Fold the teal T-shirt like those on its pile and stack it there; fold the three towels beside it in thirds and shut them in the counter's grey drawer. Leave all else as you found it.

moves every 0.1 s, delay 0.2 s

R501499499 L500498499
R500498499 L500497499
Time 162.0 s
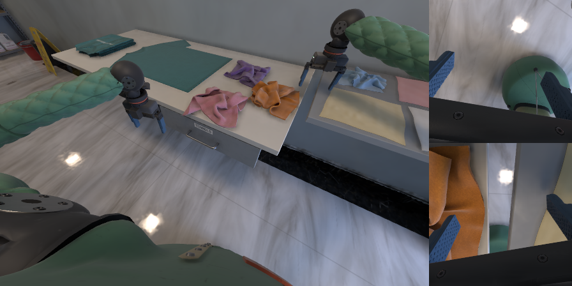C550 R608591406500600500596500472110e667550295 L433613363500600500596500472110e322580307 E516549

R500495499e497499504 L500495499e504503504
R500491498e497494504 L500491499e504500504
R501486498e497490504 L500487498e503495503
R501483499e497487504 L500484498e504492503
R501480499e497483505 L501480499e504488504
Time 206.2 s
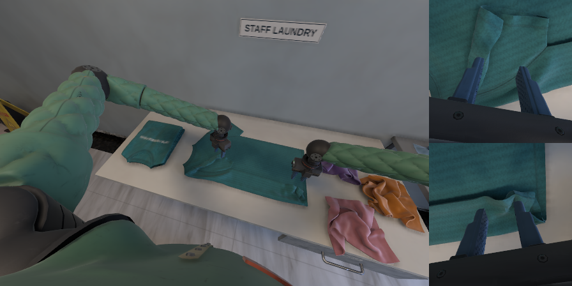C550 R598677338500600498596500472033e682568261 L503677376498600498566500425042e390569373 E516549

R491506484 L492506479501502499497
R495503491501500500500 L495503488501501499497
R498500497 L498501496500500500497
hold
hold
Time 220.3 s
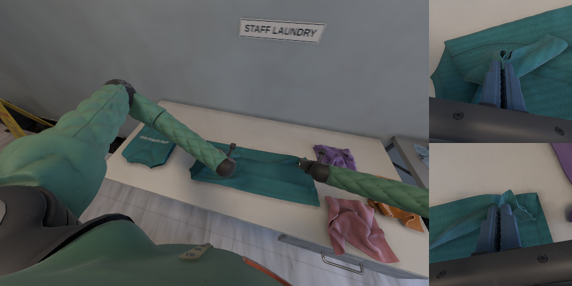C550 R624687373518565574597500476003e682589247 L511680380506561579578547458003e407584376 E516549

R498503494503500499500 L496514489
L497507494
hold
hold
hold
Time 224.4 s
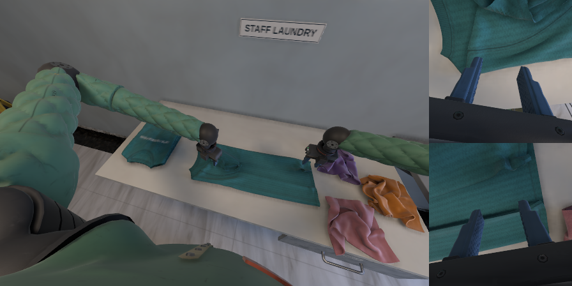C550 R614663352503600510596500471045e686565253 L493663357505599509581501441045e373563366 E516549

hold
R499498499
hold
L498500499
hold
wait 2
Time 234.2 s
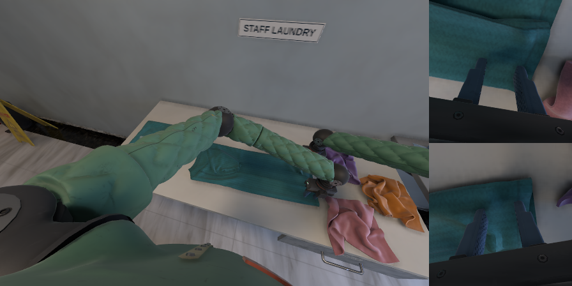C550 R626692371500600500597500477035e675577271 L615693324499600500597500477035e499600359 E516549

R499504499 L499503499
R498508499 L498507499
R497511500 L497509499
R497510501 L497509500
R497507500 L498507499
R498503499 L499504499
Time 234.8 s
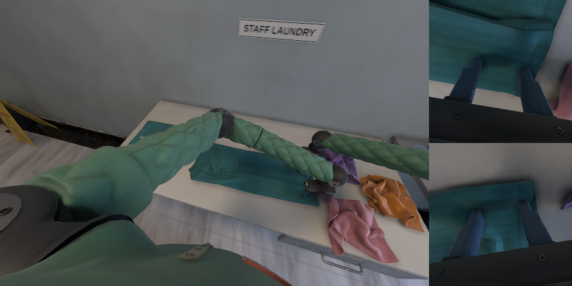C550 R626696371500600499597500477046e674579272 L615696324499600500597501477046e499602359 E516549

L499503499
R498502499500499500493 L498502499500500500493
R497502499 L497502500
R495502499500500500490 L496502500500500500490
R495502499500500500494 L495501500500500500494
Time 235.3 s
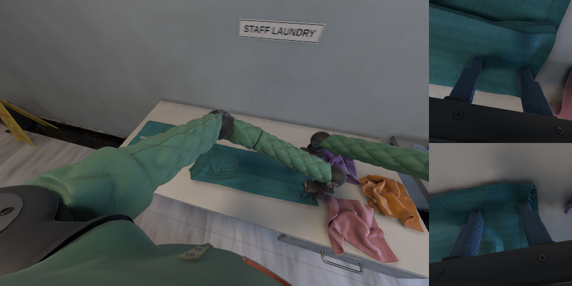C550 R626697372501600500597499477046e674580273 L615697325500600500597500477046e500603359 E516549

R494501499500500501490 L495501500500500500490
R494501499 L495501500
R495502499499500500496 L495501500500500501495
R495501499 L495501500
R494501499500500500493 L495501500500500500494
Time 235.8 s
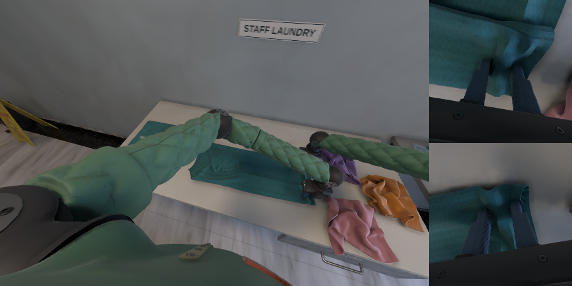C550 R624697373500600500597500477026e674580273 L613697325500600500597500477027e498603359 E516549

R494501499 L494501500
R494501499500500500494 L494501500500500500494
R495501499 L495501500
R495502499500500501495 L495501500501500500496
R495501499 L495502500
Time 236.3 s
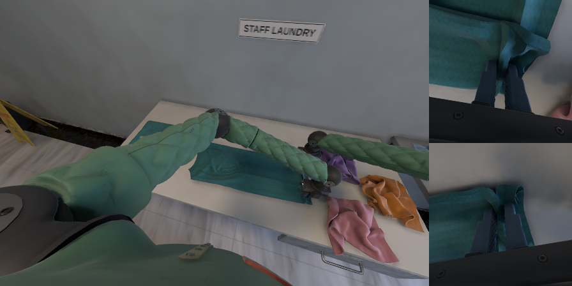C550 R622697373501600500597499477012e673581274 L611697325500600499597500477012e496603360 E516549

R495501499 L495502499
R495502499 L496501499
hold
L497502500
R498501499
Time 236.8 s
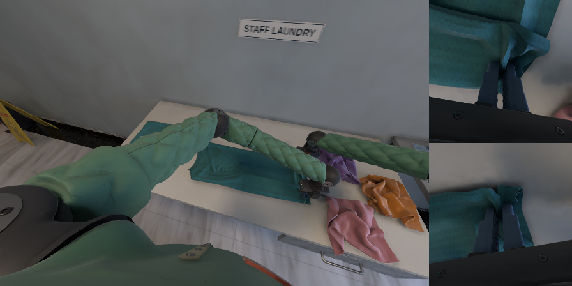C550 R621697373500600500597500477008e673581275 L610697325500600500597500477008e495603361 E516549

L498501499
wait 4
L498502499
hold
L498501499
hold
hold
R498502498
L498502499
R498501498
hold
L498501499
hold
R498502499
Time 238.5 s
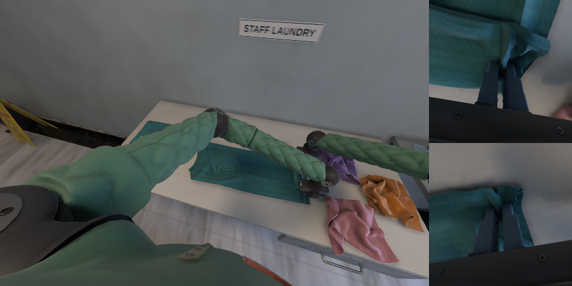C550 R621697373500600500597500477007e673581275 L610697326500600500597500477008e495603361 E516549

hold
R498501499 L499502499
hold
hold
L498501499
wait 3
L498502499
hold
hold
L499501499
R498502498
hold
L498502499
R498501499
hold
hold
L498501499
hold
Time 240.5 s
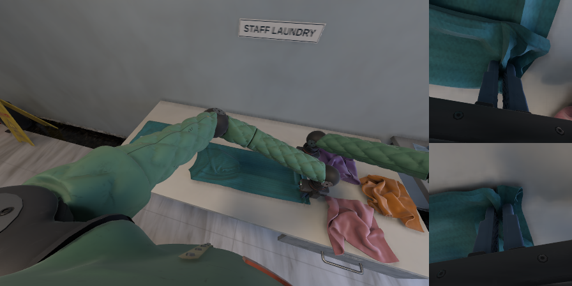C550 R621697373500600500597500477007e673581275 L610697326500600500597500477007e495603361 E516549

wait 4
L499502499
hold
hold
L498501499
R499502498
hold
L499502499
R498501499
L498501499
hold
hold
hold
R495496499500500499500 L496496500
R492490500 L492489501499500499500
R487481502499500498500 L487480502
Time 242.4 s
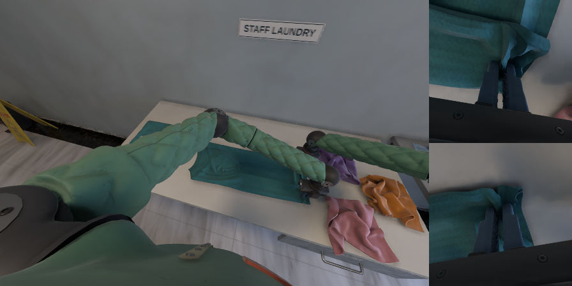C550 R621697373500600500597500477007e673581275 L610697326500600500597500477007e495603361 E516549

R483472503 L484473502499500498495
R479466504500500498500 L480467503500500497500e481485514
R478465504500500497500 L478465504500500497500e479484515
R476465505499500497500 L477465505499500498500e476484515
R476467505499500497500 L476467505499500498500e475488513
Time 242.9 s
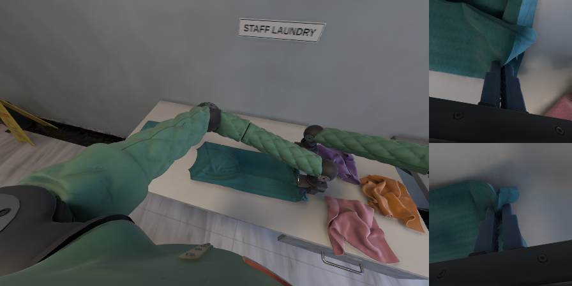C550 R614687374503600499597497477006e672577276 L603687326503600499597497477004e486599366 E516549

R475468505499500497500 L476467506499500497500e473486513
R474468505499500497500 L475468506499500497500
R473467506499500497500e487488524 L473468506499500497500
R474468506499500496500 L473469505499501497500
R472468506499500496500 L473468506499500496500
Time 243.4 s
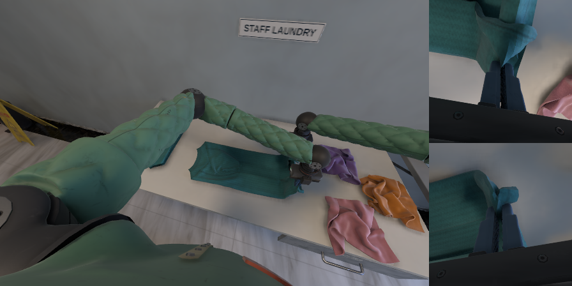C550 R602670377508600498597492477006e670571284 L592670330508600498597492478004e472589374 E516549

R472469505499500496500 L473469505499500496500
R472470506499500496500 L472470506499500496500e466487508
R471470506499500496500 L472471506499500497500
R468473506498500496500e478491529 L469474507498500496500
R466476507498500495500e474491532 L467477507498500496500
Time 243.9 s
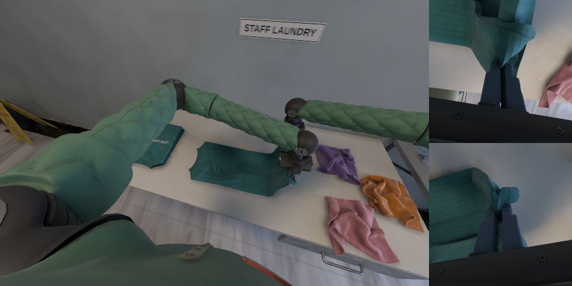C550 R589655380515599497596485477006e664564294 L579654333515599497596485477004e455582379 E516549

R464481509499500494500e471492534 L464481509499500495500
R462487508499500494500e468495535 L463486508499500494500
R462490508498500493500 L462490508498500493500
R461490509498500492500 L462491509497500492500
R461492509498500492500 L461493509498500492500e441504489
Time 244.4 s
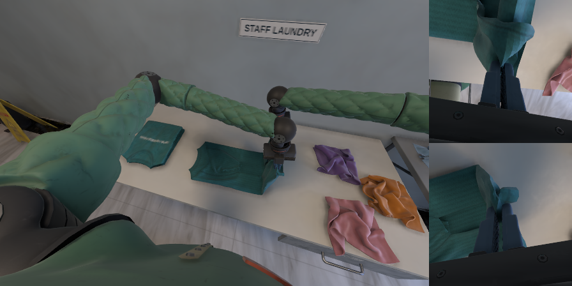C550 R573644384523597494594476477006e653558308 L562644337523597495595477478004e432577381 E516549

R462494508498500492500 L462495508498500492500e441502487
R465495507498500493500 L465495507498500492500e444500486
R468497506499500493500 L468497506498500493500e450502485
R476498505499500495500 L475497505499500495500e463502487
R483498503499500497500 L483498503499500497500e475503490
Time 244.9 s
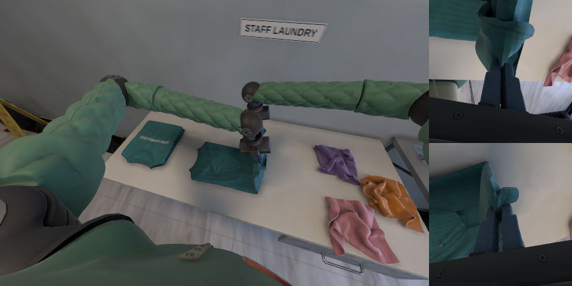C550 R555642389536593490590463479006e635556324 L544641341536593491590463479004e403579375 E516549

R492499501 L493499501
hold
R502498499501500500500
hold
hold
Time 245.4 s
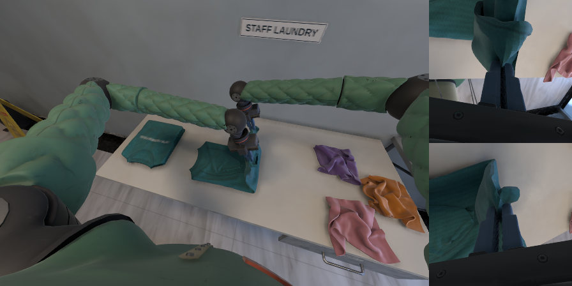C550 R547641391541591489588458479006e627556330 L537640343541591490588458480004e392579371 E516549

hold
R500499498 L500499498
L502499497
hold
R502498498
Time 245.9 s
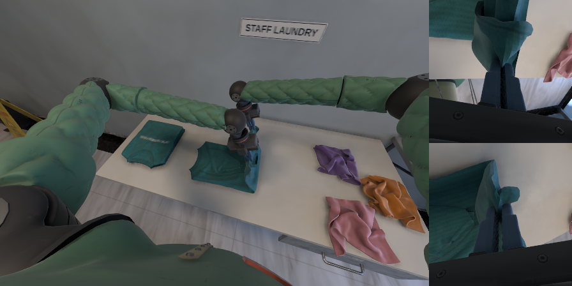C550 R547641391541591489588458479006e627556330 L536641344541591490588458480004e392579371 E516549

R501498498
L500499498
hold
hold
hold
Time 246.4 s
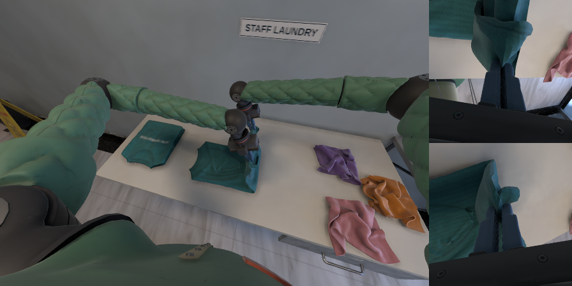C550 R547641390541591490588458479006e627556330 L537641343541591490589458480004e392579371 E516549

hold
R496501500500500499500 L496502500500500499500
R490505501499500497500 L490505501500500497500
R482509503499500496500 L482509503499500495500
R476512505499500495500 L476513504499500494500
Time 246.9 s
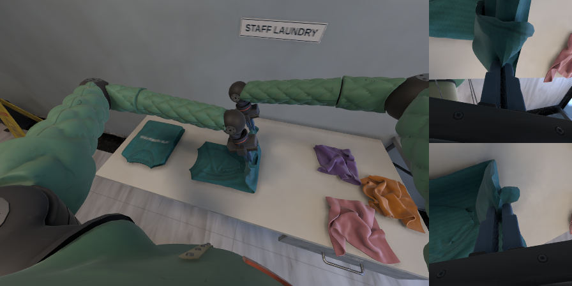C550 R546642391542590489588457479006e626556330 L535642344541591490588457480004e391579371 E516549

R472515506499499494500 L472516505499500494500
R470518506498499493500e453512520 L471518505499500493500
R471519505498500493500e446500522 L471519506498500493500
R472519506499500493500e445498520 L472520506498500493500
R472520506499500493500e445508517 L471522506499500493500
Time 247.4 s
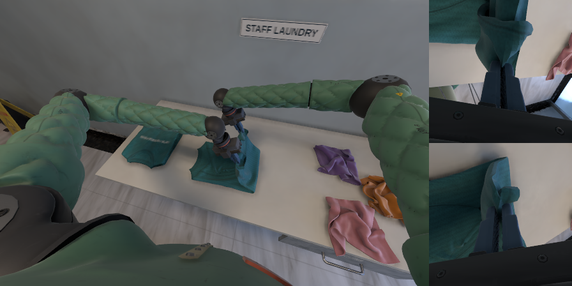C550 R533650394551585487583447481006e610561338 L523650346551585488583448481004e373584360 E516549

R472520506499500493500 L472521506499500493500
R473521505499500493500 L473522505499500493500
R473523505499499493500 L473524505498500493500
R474523505499499494500 L474523505498500493500
R474524505499500494500 L475524505499500493500e481501482
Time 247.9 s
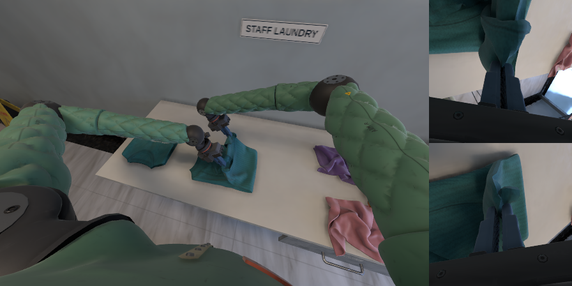C550 R519662398561577484575437482006e586564345 L508662350561578486576437482004e356586347 E516549

R475524505499500494500 L475525505499500493500
R475524505499500493500e444528498 L475525506499500494500
R475525505499499494500e442528496 L475525505498500494500
R476525505499499495500e443531493 L476525505498500495500
R477524504499499496500e448537489 L477525504499500495500
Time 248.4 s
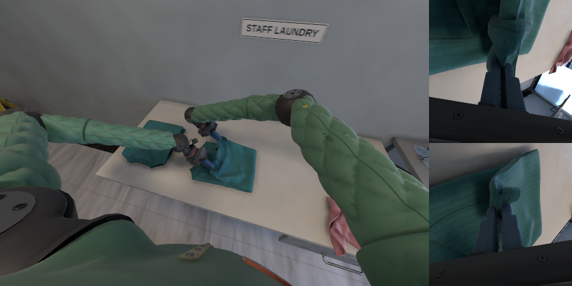C550 R506674401570569482567428484006e563576347 L495675354570570483568428484004e345586336 E516549

R481521503500500497500 L481521504
R485517502500500498500 L485517503500500498500
R490511501 L490511501
R495506500 L495506499500500499500
hold
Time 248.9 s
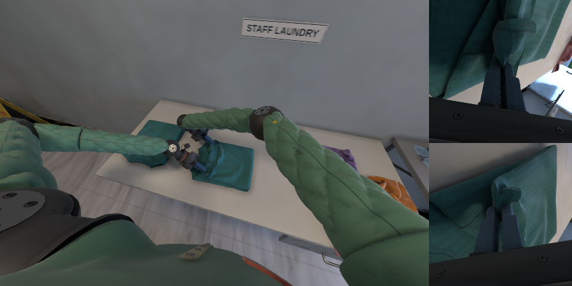C550 R496686404574564481563423486006e544589343 L485686357574565482563424485004e341589329 E516549

R501499498 L501499499
hold
R500498498500500499500
hold
hold
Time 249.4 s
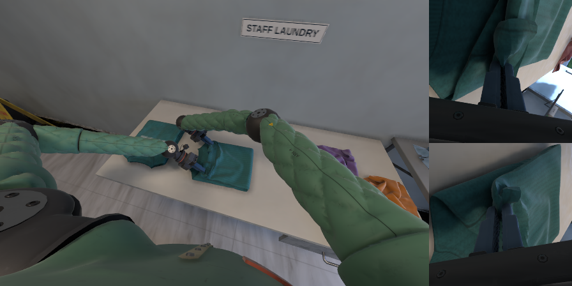C550 R495687404574564481563423486006e541591342 L484687357575564482563423485004e340590328 E516549

L502498498
hold
hold
hold
hold
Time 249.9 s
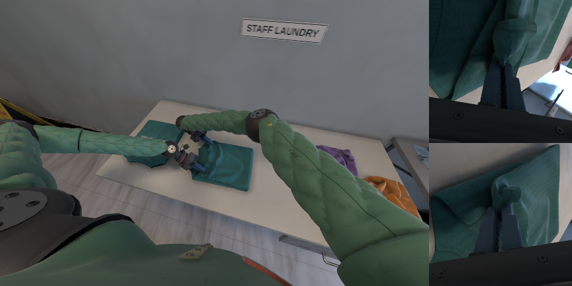C550 R495687404575564481562423486006e540591342 L484687357574564482563423485004e340590328 E516549

L501499499
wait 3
R501498498501500501508 L501498498500500500510
R500498499501500502500 L500498499500500502500
R500498499501500504518 L500497499501500504527
R498497499501500505500 L499496499501500505500
R497496500502500506500 L497496499502500506505
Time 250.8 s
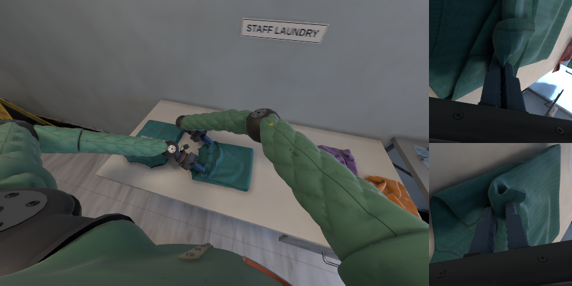C550 R495687404574565482563424485014e541590342 L484687357574565482563424485006e341590328 E516549

R494496501502500508500 L493496500502500508500
R491496502502500509503 L490496502502500509500
R486495502503500511500 L486497503503500511500e500488505
R482495503503500512500 L483496504503500512503
R484494504503500513500 L483494504503500513500
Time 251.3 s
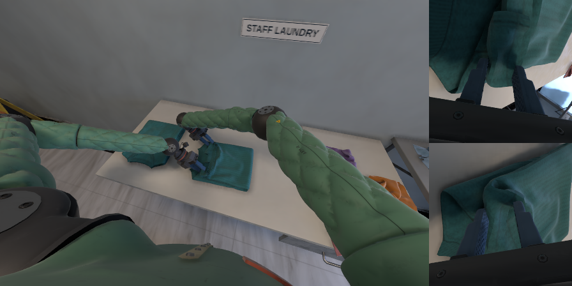C550 R492686405566573483572432484033e546589343 L481686357566574484572432483032e340586330 E516549

R486493502503500514500e506498501 L486492503503500514500
R494485501504500515500 L494485501504501516500
R501477499504500516500 L501477498504501516500
R509469497504500516500 L507469497504500516500
R511465495504500516500 L509465496504500516500
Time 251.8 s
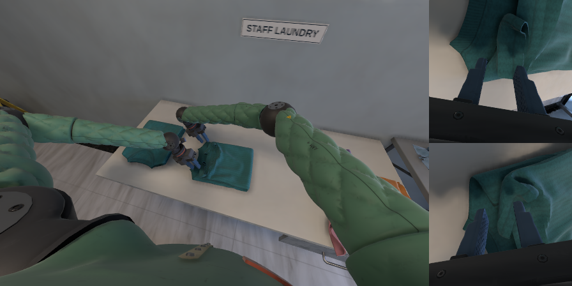C550 R484683407547587488585451480033e555585345 L474683360547588489585452480035e341580332 E516549

R514466494504500516500e547489498 L513467495504500516500e522491527
R517470493504500515500e548491495 L516471493504500516500e528494531
R524476491503500513500e549496492 L523476490503500513500e535498533
R531481489502500511500e549499489 L529481487502500511500
R534485489502501509500e547499487 L533485487502501509500
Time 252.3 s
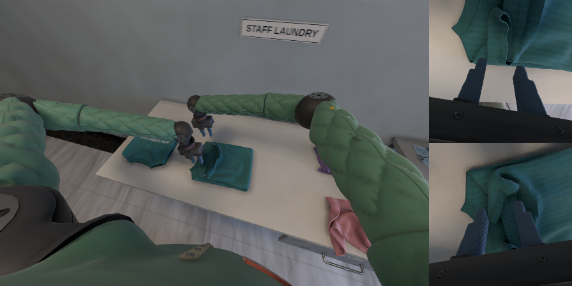C550 R489668405521598496595478478033e582577345 L478668358521598496595478477035e348576343 E516549

R533489489501501508500 L533489487502501508500
R530492490501500506500 L529492487501500506500
R525495490501500505500 L525494488501500505500
R522496491501500504500 L521496490501500504500
R519497493501500503500 L519498491500500503500
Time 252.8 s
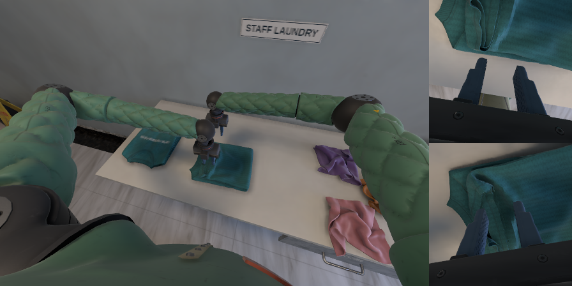C550 R504661400506600499597494477033e607575337 L492661352506600499597494477035e367578358 E516549

R516498494500500502500 L516498493500500502500
R512498495500500502500e509502495 L513498494501500502500
R508498496 L508498496
hold
hold
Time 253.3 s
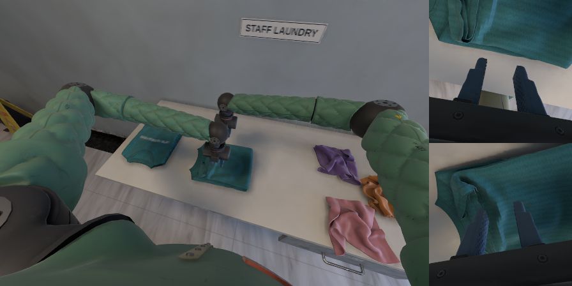C550 R513661397500600500597500477033e618576332 L501660349501600500597499477035e379580365 E516549

hold
R501504500 L501504500500500500497
R501510500500500500496 L502510502500500500494
R501517500 L502518504
R500521501500500500490 L501523506500500500494e504508500
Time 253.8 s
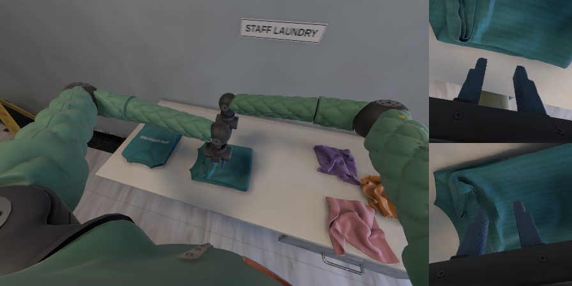C550 R514661397500600500597500477033e619576332 L502661349500600500597500477034e381581365 E516549

R499527501 L500527506
R498530502501500500493e488519501 L500529507500500500493
R497531501e486518502 L498531505
R496530502500501500500 L497531504
R492530501 L493530503
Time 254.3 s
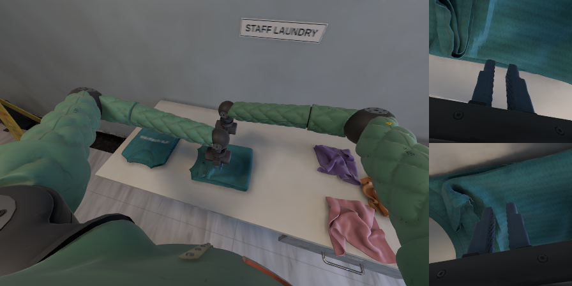C550 R513673398500600500597500477016e615583332 L502673352500600499597500477016e382585365 E516549

R488528502 L489528503
R482523503 L482522504
R475515505501500500497e468514508 L475516505501500500497e482500490
R470507506e465510510 L470508506501500500497e477494489
R468502507e464508510 L469503506500500500497e475492488
